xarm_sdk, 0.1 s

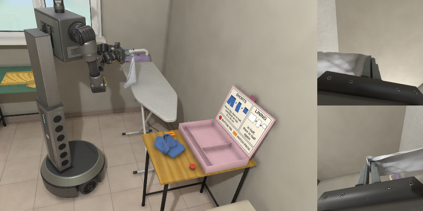R 549 -132 376, 99 -15 -1, -1 0 -100, 8. L 598 -38 380, 81 -59 -1, 0 0 100, 2. Base. Camera -648 -1543 1049, 64 56 -53, 70 -71 9
right.set_servo_cartesian([548.5, -132.4, 375.8, -90.5, -0.2, -98.5])
right.set_gripper_position(59)
left.set_servo_cartesian([598.0, -38.3, 380.4, 90.3, 0.0, 54.2])
left.set_gripper_position(17)
base.move(0.0, 0.0, 0.0)

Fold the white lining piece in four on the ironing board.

right.set_servo_cartesian([539.7, -127.9, 387.7, -90.5, -0.2, -98.5])
right.set_gripper_position(45)
left.set_servo_cartesian([589.2, -33.8, 392.2, 90.3, 0.0, 54.2])
left.set_gripper_position(0)
base.move(-0.1, 0.0, 0.0)
